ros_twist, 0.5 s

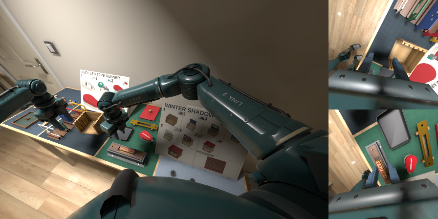R 471 96 150, 6 9 -99, 70 -71 -2, 29. L 598 351 176, -1 0 -100, 96 -29 -1, 54. Base. Head -17 43. Camera 109 -24 608, 70 -21 -68, -29 -96 0

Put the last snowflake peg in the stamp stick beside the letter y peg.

right_twist: {linear: {x: 0.070, y: -0.143, z: 0.218}, angular: {x: 0.07, y: 0.08, z: -0.74}}
right_gripper: {position: 0.032}
left_twist: {linear: {x: 0.000, y: 0.000, z: 0.000}, angular: {x: 0.00, y: 0.00, z: 0.00}}
left_gripper: {position: 0.054}
cmd_vel: {linear: {x: 0.000, y: 0.000}, angular: {z: 0.000}}
head: {pan: 0.00, tilt: 0.00}
